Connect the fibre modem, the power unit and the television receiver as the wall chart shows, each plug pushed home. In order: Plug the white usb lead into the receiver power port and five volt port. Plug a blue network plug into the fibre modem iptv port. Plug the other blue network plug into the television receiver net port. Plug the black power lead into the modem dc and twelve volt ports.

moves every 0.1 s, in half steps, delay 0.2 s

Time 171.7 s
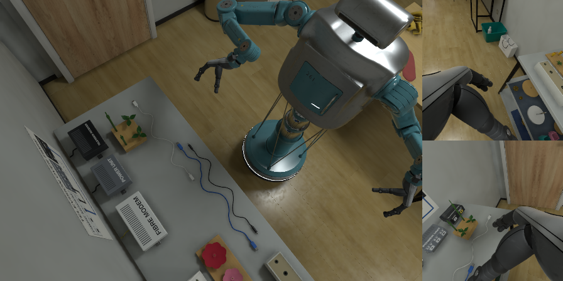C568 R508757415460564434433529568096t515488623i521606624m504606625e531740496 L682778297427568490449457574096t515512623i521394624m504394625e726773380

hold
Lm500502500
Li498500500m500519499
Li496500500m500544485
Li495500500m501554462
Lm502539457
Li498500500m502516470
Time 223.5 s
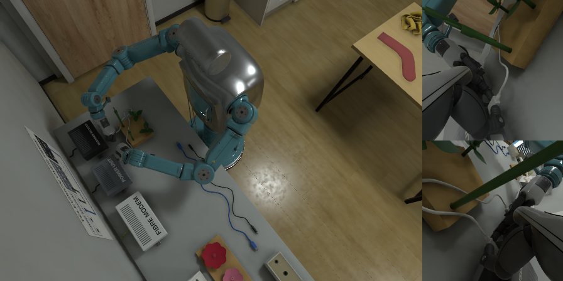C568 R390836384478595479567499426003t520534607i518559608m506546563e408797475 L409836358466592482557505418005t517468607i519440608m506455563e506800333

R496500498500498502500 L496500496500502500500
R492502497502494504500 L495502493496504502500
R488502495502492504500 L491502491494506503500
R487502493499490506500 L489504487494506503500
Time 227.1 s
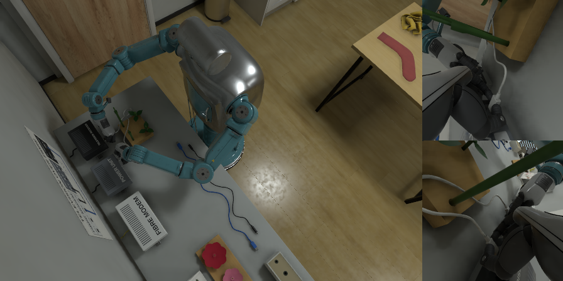C568 R389836384473594480565502424003t519534607i518559608m506546562e408797475 L407836357463588472558499419005t520467607i518440608m506454562e505800333

Rt500497501i500503500 Li500498500
R500500500t499495500i499507499m500499502 Lt499505500i499493500m500501502
Rt499494500i499508499m500498506 Lt498505500i499492499m500502506
Rt498495499m500498507 Li499495499m500502507
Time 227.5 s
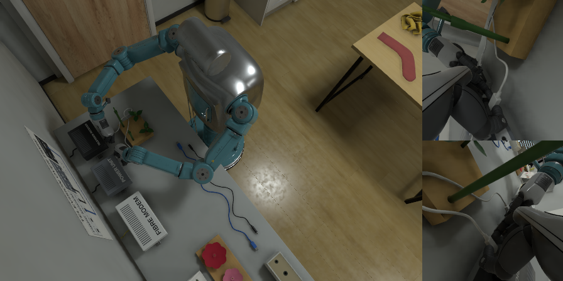C568 R388836383473594480565502424007t519531607i518561609m506546562e408797475 L407837356463588472558498419009t520470607i518438608m506454562e505800333

Rm500499507 Lt498501500m500501507
R500496500m500500506 L500496500m500500506
R504476502 L504478502
R506452505 L508458503
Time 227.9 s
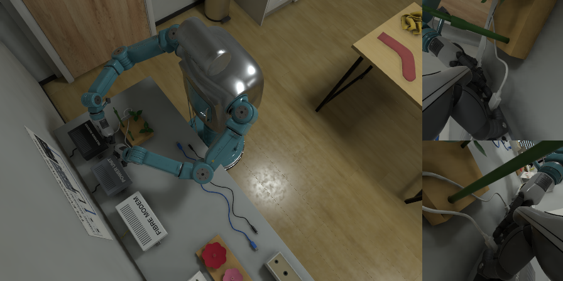C568 R388836383473594480565502424016t517525606i517569608m506543570e408797475 L407837356463588472558498419016t518475607i517431608m506457570e505800333

R504426504m500500501e486464505 L514436503500496500500m500500501
R502410502 L518420500500492500500
R502400502 L520412498500490500500
R502398500 L522410496500490500500
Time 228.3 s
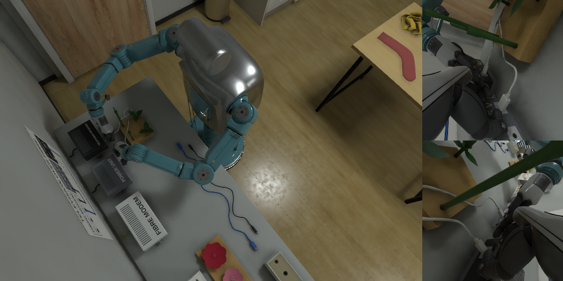C568 R389827384473594480565502424017t517525606i517569608m506543574e406793476 L409829356463588471559498419016t517475607i517431608m506456574e506797331

R500398500 L522408496500488500500
R500398500 L523408494502488500500
R502400500500502500500 L525410492502488500500
R502406500500506500500 L529414489500486500500e502450482
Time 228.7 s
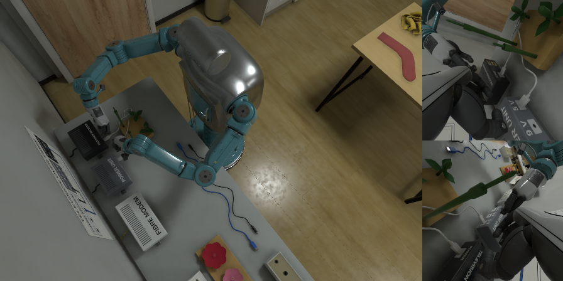C568 R389806384473594480565502424017t517525606i517569608m506543574e403783473 L413810356465588468565499424016t517475607i517431608m506457574e506790327

R504428504500520502500 L536424475500480500500
R503454506500532502500 L546436460502474500500
R503472506498538502500e496482522 L551458446502468500500
R503482506498538502500 L554478436502466500500
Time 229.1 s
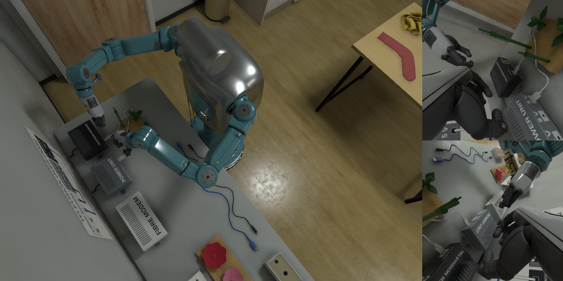C568 R389787384471594481560502420017t517525606i517569608m506543574e402774471 L419792352468588465573499432016t517475607i517431608m506457574e507781324

R503486508498538504500 L554492432502464500500
R505490507498538504500 L554496430502464500500
R503488506498538502500 L552496430502464500500
R503490506500538502500 L552496432502466500500
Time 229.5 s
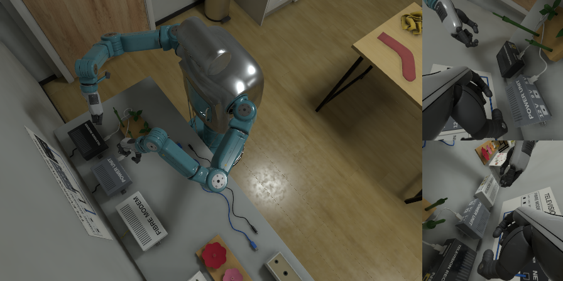C568 R390783386466593489536502407017t517525606i517569608m506543574e401771474 L431786340477588460587501452016t517475607i517431608m506457574e517778318

R503492506500538502500 L552496432502466500500
R503492506498538504500 L554496430502464500500
R503492506498538504500 L554496430500464500500
R503492506500538502500 L554496430500464500500
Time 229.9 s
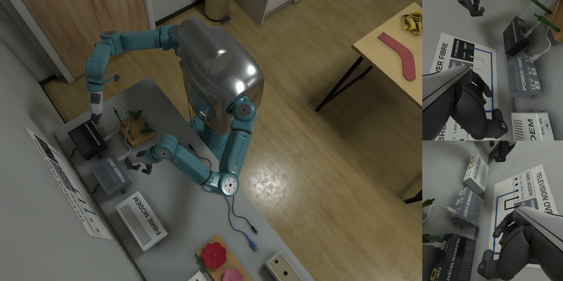C568 R391781388462593498509502400017t517525606i517569608m506543574e401769475 L442785326486589457597502475016t517475607i517431608m506457574e527778314

R501494506500538502500 L552496430502466500500
R501494506498538502500 L552496430502466500500
R503494506498536504500 L554496430502464500500
R503492506500536504500 L554496430502464500500
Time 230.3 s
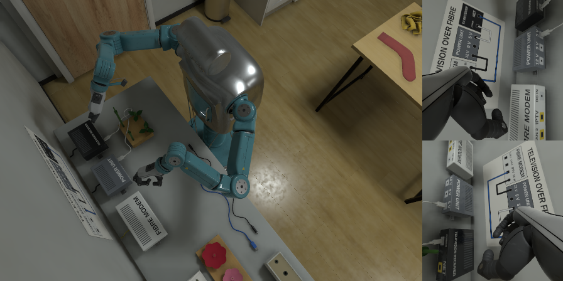C568 R391779390461592508482501402017t517525606i517569608m506543574e401767472 L454784311497589455600503500016t517475607i517431608m506457574e537777311

R503494506500538502500 L554496430502464500500
R502494504500538502500e504478474 L552496430500464500500
R501492506500538504500e504470478 L552496430500464500500e536486497
R501492506500538504500e506464480 L552494430502466500500
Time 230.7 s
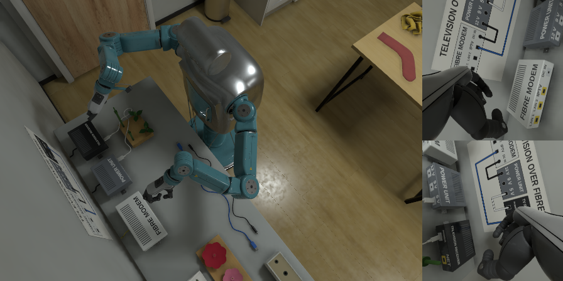C568 R392778392463591517456499410017t517525606i517569608m506543574e402765468 L466784297508590458597503526016t517475607i517431608m506457574e546776311

R501494506498536502500e508462483 L552494432502466500500
R501496506498532502500e507464487 L548496438500470500500
R500496504500520502500 L530498460500480500500
hold
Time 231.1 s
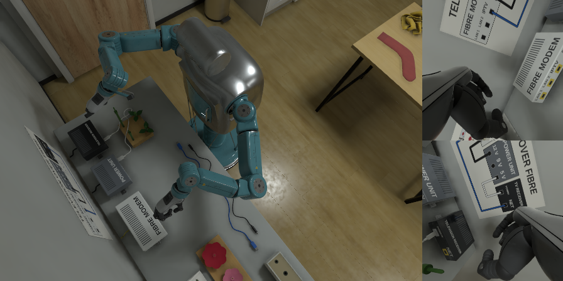C568 R392776393467591526434497425017t517525606i517569608m506543574e403758464 L477783283518591462587503549016t517475607i517431608m506457574e553773310

R500500500
L500500502
hold
B498502500
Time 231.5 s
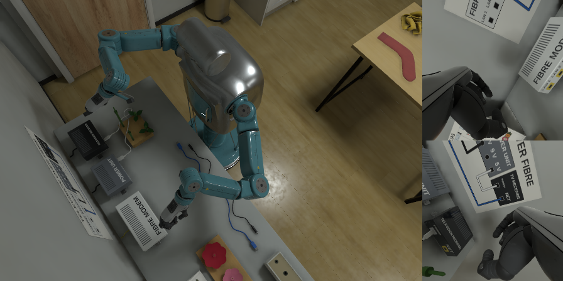C568 R392776394468590529427496432017t517525606i517569608m506543574e404755463 L481782278521591464582503557016t517475607i517431608m506457574e554773310

B493508500
B486515500
B478523500
B471530500
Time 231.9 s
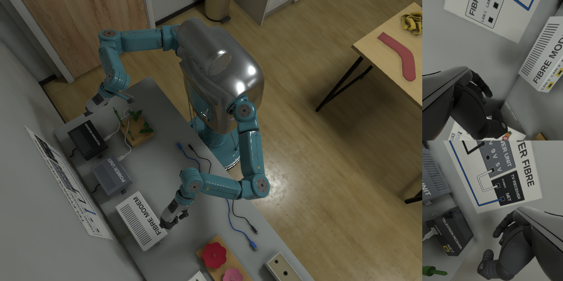C568 R394776393469591529427496431017t517525606i517569608m506543574e408755462 L483782277522591464582503556016t517475607i517431608m506457574e558773309

B465537500
B461541500
B457545500
B455547500
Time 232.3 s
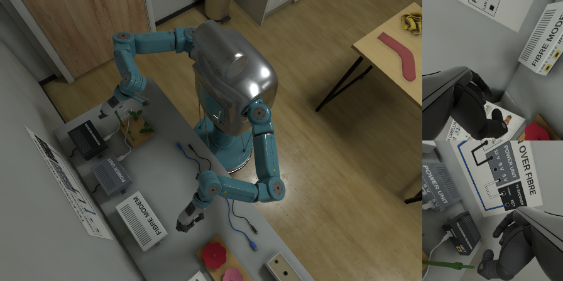C568 R411776391469591529427496431017t517525606i517569608m506543574e422755459 L500782274522591464582503557016t517475607i517431608m506457574e573773307

B454548500
B455547500
B457545500
B460542501
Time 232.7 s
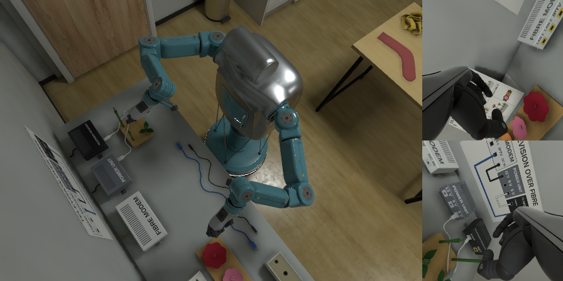C568 R439776386468590529427496431017t517525606i517569608m506543574e450755455 L528782270521591464582503556016t517475607i517431608m506457574e601773302

B464538501
B469532500
B476526500
B483518500
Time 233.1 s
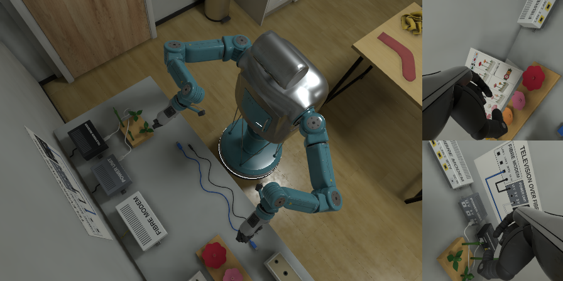C568 R464776381468590529427496431017t517525606i517569608m506543574e476755450 L554782265521591464582503557016t517475607i517431608m506457574e626773298

B490510500
hold
hold
hold
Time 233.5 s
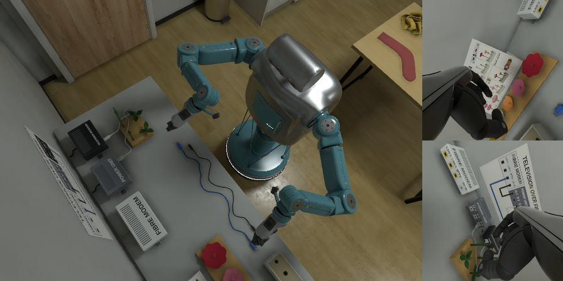C568 R476776379468590529427496431017t517525606i517569608m506543574e487755448 L565782263521591464582503557016t517475607i517431608m506457574e638773296

hold
hold
hold
hold
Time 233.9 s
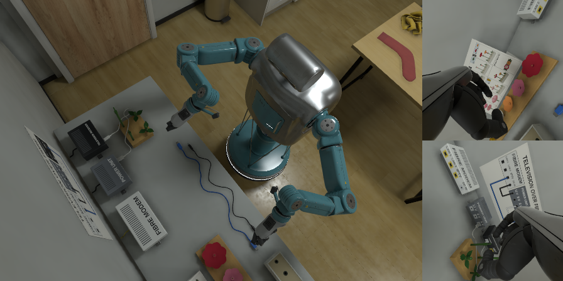C568 R476776379468590529427496431017t517525606i517569608m506543574e487755448 L565782263521591464582503557016t517475607i517431608m506457574e638773296

R500534500500502500500e497504508 L500532498
R502570498500506500500e497502512 L502564496
R502594498500508500500e495512512 L503584492500498500500
R502598498500508500500e496530504 L503588492
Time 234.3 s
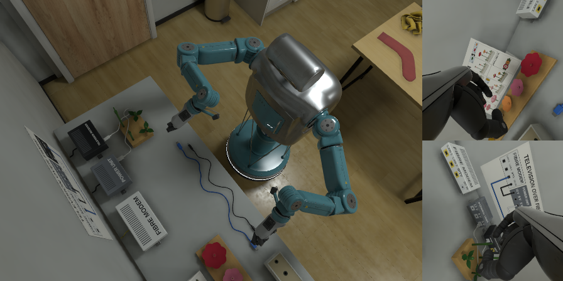C568 R476780379469590529427496432017t517525606i517569608m506543574e487755449 L565787263522591464582503557016t517475607i517431608m506457574e639774296

R502602500500508498500e496546498 L503594494500498500500
R502600498500508500500e499550494 L503592494
R502600498500508500500e501550494 L503594492
R502600498500508500500 L503594492500498500500
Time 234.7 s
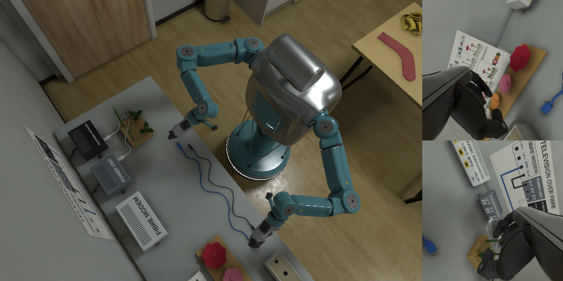C568 R476803379471590531422497437017t517525606i517569608m506543574e486763449 L566807262522591464582503558016t517475607i517431608m506457574e645780298

R502600498500508500500 L503594494
R502602498498508500500 L503592494
R502600498498508500500 L503592492
R502596500500506500500e511546489 L503590494498498500500
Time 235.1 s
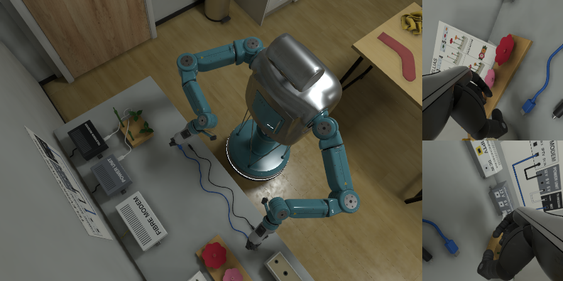C568 R477822379473590533419497441017t517525606i517569608m506543574e487772447 L566824260523591464581503559016t517475607i517431608m506457574e647784299

R502584498500504500500e511536489 L502576496
R502570498 L500558498
R500552500500502500500 L500542500
R500538500 L500534500
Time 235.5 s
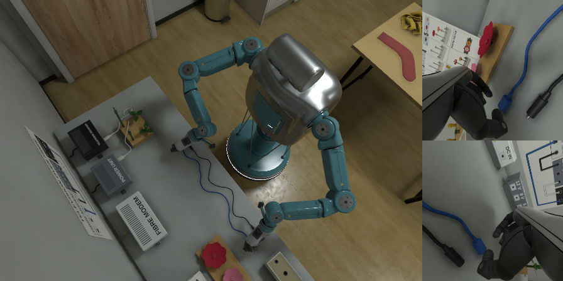C568 R477840378474590534417497445017t517525606i517569608m506543574e489782445 L567842259523590464581503559016t517475607i517431608m506457574e647790301

R500520500 L500520500
hold
Rt501500501
Ri500499500
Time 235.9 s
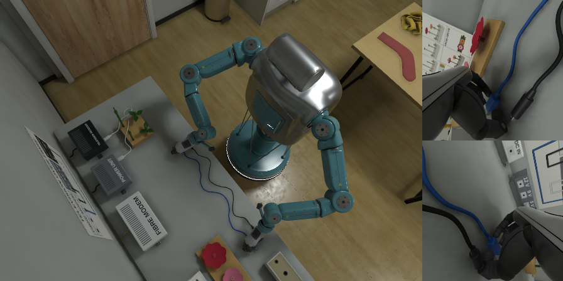C568 R477847378474590534416497445016t516525606i517569607m506543574e491786444 L567847259523590464581503559016t517474606i517431608m506457574e646793302

hold
R500504502t501505500i500495500 Lt501496500i500505500
hold
Ri500495500 Li501505500
Ri500495500 Li501505500
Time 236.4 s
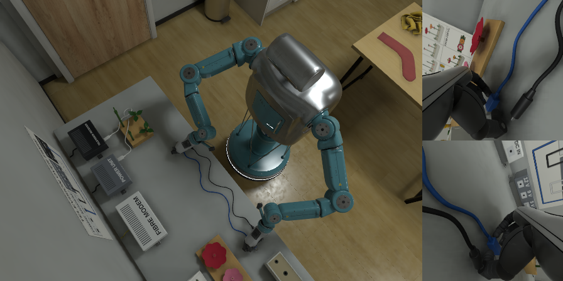C568 R477847378474591534416497445015t516526606i517567607m506543574e491786444 L567847259523590464581503559014t516474606i517432608m506457574e646793302

Lt501498500i501505500
Rt501502501i500496501 Lt501498500i501505500
Rt501503501i500496501 Lt500497500i500505500
Rt501503500i501495500 Lt500496500i500502500
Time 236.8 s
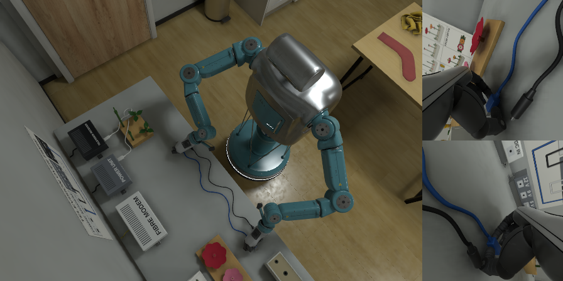C568 R477847378474591534416497445008t517530606i518562607m506543574e491786444 L567847259523590464581503559008t517470606i518438608m506457574e646793302

Rt501502498i501497498 Lt501493497i501507496m500500499
Rt502511494i502489493m500500498 Lt502485492i503515491m500500497
Rt503520489i504482488m500500497 Lt503478487i505521485
Rt503522487i505479486m500500497 Lm500500497
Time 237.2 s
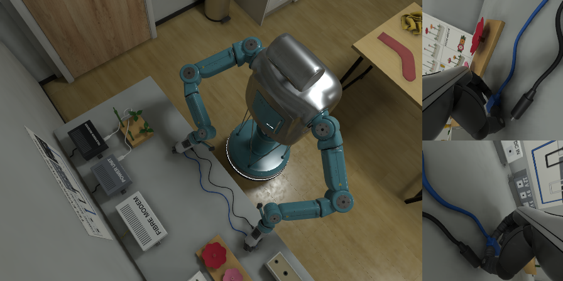C568 R477847378474591534416496446005t517532606i518559608m506543574e491786444 L567847259523590464581504559004t517468606i518441608m506457574e647793302

R500492500500498500500t503523487i505478486m500500497 L500490500502502500500t503477485i505523484m500500497
R500470500500494500500t503523486i505478485m500500497 L500470500500504500500m500500497
R500438502500488500500t503522487i505479486m500500497 L500442500500510500500t503478486i505522485m500500497
R500416502500480500500t502518489i504482488m500500497e479448528 L500420504500518500500t502482489i504519488m500500497
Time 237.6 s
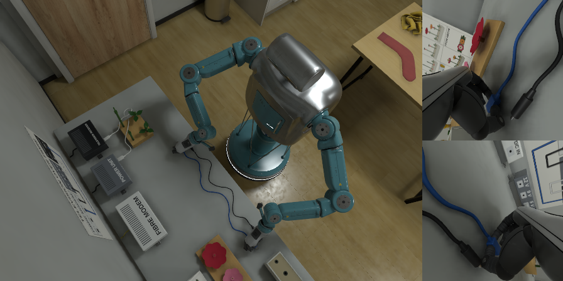C568 R477846378474591534417497445004t517533606i518559608m507543570e490786445 L567847259523591464581503559004t517467607i518441608m506456570e647793302

R498406504500474500500t502514492i503486491m500500497e479440532 L498408504500524500500t501486492i503515491m500500497
R498404502500472500500t501511494i502489493m500500497e483442535 L498408504500526500500t500489494i502512493m500500497
R500404502500472498500m500500497 L498406504500526500500m500500497
R500404504500472500500 L500408504500526500500t501489494m500499498
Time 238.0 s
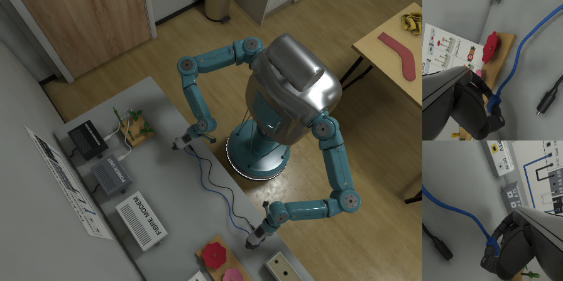C568 R477831379470591530425496434004t518533607i518559608m507544566e487777450 L566832260518590462587503549003t518467607i519441609m506456566e650786301

R500404504500470500500m500501498 L500408504500524500500
R498404502502472500500 L500408504500524500500m500499499
R498406502502472498500e497452532 L498408504500526500500
R498406504500472500500m500501500e499452534 L498408502502526500500
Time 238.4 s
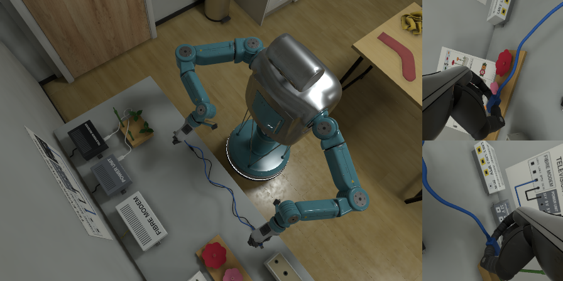C568 R477811379464591522440496420004t518533607i518559608m507544563e485767457 L566813260511590459595503532004t518467607i518441608m506456563e654778300

R498410504500470500500e501458534 L497410506502526500500t501488493i503513492e489474493
R493418505500466500500e503466534 L493412511500530500500
R489434509500464498500 L488422517500534500500
R485452513500462498500t501513493i503486492 L480438526500536500500t501487493i500514492
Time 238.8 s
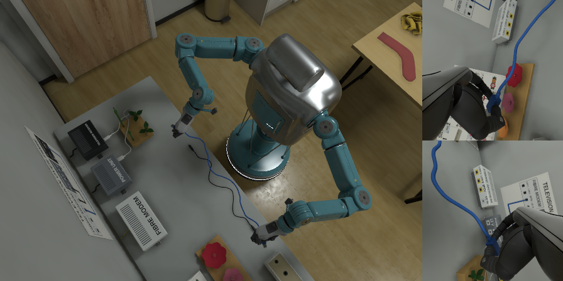C568 R476789379460590514461497408005t518533607i518559608m507545563e485756465 L565791262502591458599503511004t518467607i520441608m506455562e652772298

R483466515500460500500t501515491i503484490 L473456532500536500500t501485491i499516490
R480472516498460500500t502518489i504482488 L469468535500538500500t502485492i501516490
R480476516498460500500t502520488i504481487 L468476539500538500500t501489494i501512492
R480482516500462500500t502522486i503479485 L466482541500538500500
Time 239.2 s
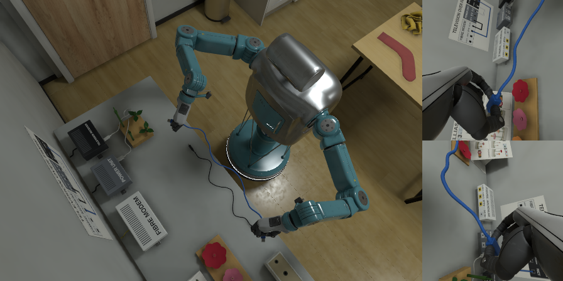C568 R474780381458591504484497401005t518533607i519559608m507545563e485755472 L561780266492591458599503489004t517467607i519441609m506455562e648771297

R480484516502462500500t503523485i505478484 L466484541500538500500i503512493
R480486516500460500500 L466486539500538500500
R478486516500460500500t502523485 L466486539500536500500
R478486516500460500500 L464486541500536500500
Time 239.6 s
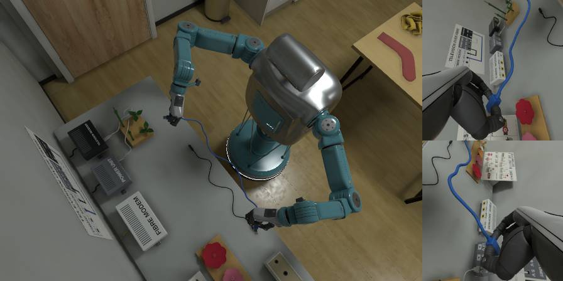C568 R470776384459591492512497401005t518533607i519559608m507545563e485756479 L553776275481591462592503462004t518467607i518441609m506455562e640771296

R478486516500460500500 L464486541500538500500
R478488516500460500500 L464488541500538500500
R480488516500462500500 L466486539500536500500
R481488514500466500500t501521486i505480485 L469488535500534500500
